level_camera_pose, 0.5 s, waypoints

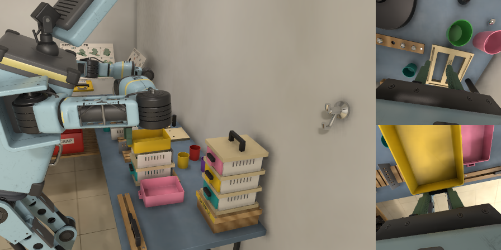R -198 551 1095, 3 100 2, 35 1 -94, 43. L -195 654 1687, -1 100 0, 94 1 34, 40. Base. Camera 738, 3 40 92, 100 -6 0
R450638524503600502535501406043 L451664672499600500594501534040 B500500500

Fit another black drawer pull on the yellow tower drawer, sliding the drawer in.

R450652524501600501535501406033 L451663672499600499594501533040
